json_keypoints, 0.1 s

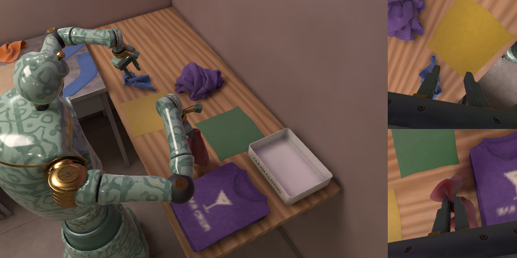R 509 -100 1027, 35 0 -94, 1 -100 0, 8. L 437 343 1054, 26 1 -96, -90 -35 -25, 44. Base. Camera 198 -813 1984, 27 58 -77, 89 -45 -3
{"right": {"points": [467.6, -100.2, 1139.2, 509.3, -86.0, 1026.7, 509.6, -114.2, 1026.8]}, "left": {"points": [405.8, 341.7, 1169.5, 408.6, 331.8, 1045.8, 466.0, 354.3, 1061.6]}, "base": [0.0, 0.0, 0.000]}

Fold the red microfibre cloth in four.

{"right": {"points": [467.4, -82.1, 1125.6, 509.3, -69.4, 1013.2, 509.6, -94.3, 1013.3]}, "left": {"points": [406.1, 342.2, 1169.2, 408.9, 332.2, 1045.5, 466.2, 354.7, 1061.3]}, "base": [-0.1, 0.0, 0.000]}
